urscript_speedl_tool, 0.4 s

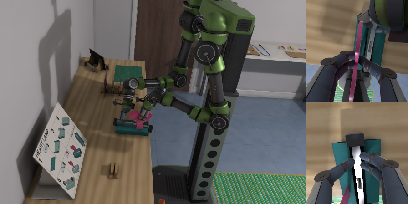R -84 1026 1410, -15 99 -1, -7 0 100, 9, tips 0 -13 144, 12 14 146, -12 14 146. L 22 958 1368, -34 94 1, -9 -4 99, 0, tips 0 9 144, 12 -6 146, -12 -6 146. Base. Camera 1098, 5 53 85, 100 -10 0

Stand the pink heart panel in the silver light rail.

speedl(in_tool([0.000, 0.000, 0.000, 0.00, 0.00, 0.00]), a=5) # right
rq_move(255) # right
set_thumb([0.000, 0.000, 0.000]) # right
set_index([0.000, 0.000, 0.000]) # right
set_middle([0.000, 0.000, 0.000]) # right
speedl(in_tool([-0.002, 0.000, 0.009, 0.00, 0.00, 0.00]), a=5) # left
rq_move(254) # left
set_thumb([0.000, 0.003, 0.003]) # left
set_index([0.000, 0.003, 0.000]) # left
set_middle([0.000, 0.000, -0.003]) # left
set_base([0.000, 0.000, 0.000])
